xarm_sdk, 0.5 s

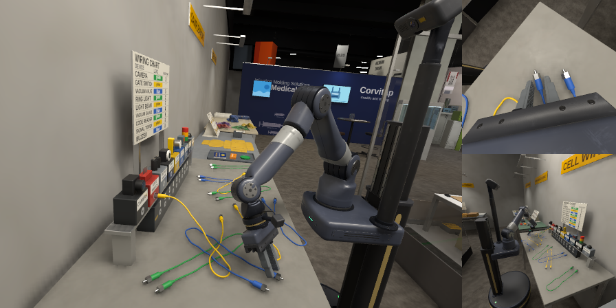R 379 378 25, -40 29 -87, 57 82 1, 23. Base. Camera 529 899 474, -2 -97 -26, -100 0 9
arm.set_servo_cartesian([379.3, 377.8, 24.9, 179.4, -29.5, 145.5])
arm.set_gripper_position(181)
base.move(0.0, 0.0, 0.0)

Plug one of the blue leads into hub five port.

arm.set_servo_cartesian([379.4, 377.8, 12.1, 179.3, -29.6, 145.4])
base.move(0.2, 0.0, 0.0)
